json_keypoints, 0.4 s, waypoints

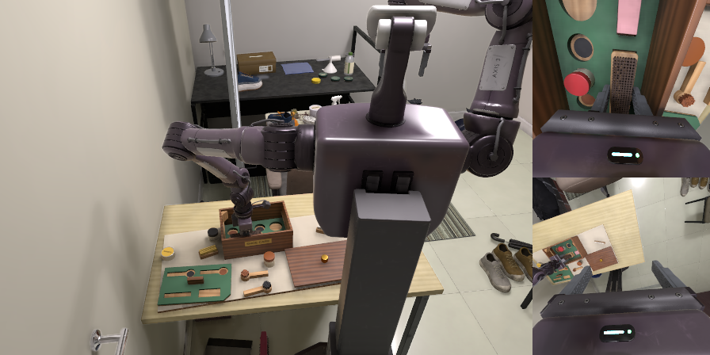R 475 -121 1457, 0 0 -100, 0 -100 0, 110. L 310 382 865, 0 0 -100, -97 -26 0, 39. Base. Camera -655 174 1878, 80 10 -60, 10 -99 -3
{"right": {"points": [475.7, -120.8, 1577.0, 475.5, -56.1, 1456.8, 475.5, -186.1, 1457.1]}, "left": {"points": [310.0, 382.4, 984.8, 281.4, 374.5, 864.8, 338.5, 389.6, 864.7]}, "base": [0.0, 0.0, 0.000]}

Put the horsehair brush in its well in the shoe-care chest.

{"right": {"points": [476.1, -121.2, 1576.8, 475.9, -56.5, 1456.6, 476.0, -186.5, 1456.9]}, "left": {"points": [309.8, 382.0, 967.4, 286.0, 375.3, 847.5, 333.4, 387.8, 847.4]}}
